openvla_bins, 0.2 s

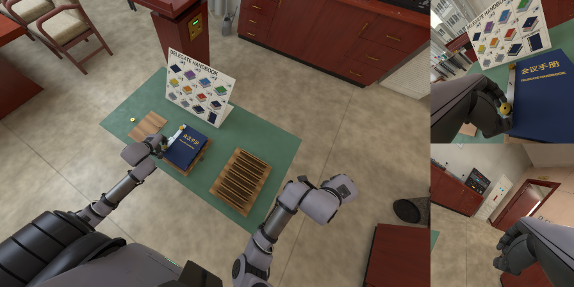R 440 149 570, 37 19 91, 83 -50 -23, 15, tips 15 31 125, 22 61 125, 5 62 125, -12 62 121, -31 63 110. L -270 19 779, 7 39 92, -6 92 -38, 31, tips 15 -24 124, 23 -71 125, 5 -69 124, -12 -42 60, -27 -39 54. Base. Camera 807, 0 -39 -92

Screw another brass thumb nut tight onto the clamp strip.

128 128 128 128 128 128 40 128 128 128 128 128 128 128 128 128 128 128 128 128 128 128 128 128 128 128 128 128 78 128 127 128 128 129 128 128 132 129 128 129 132 128 129 131 128 128 128
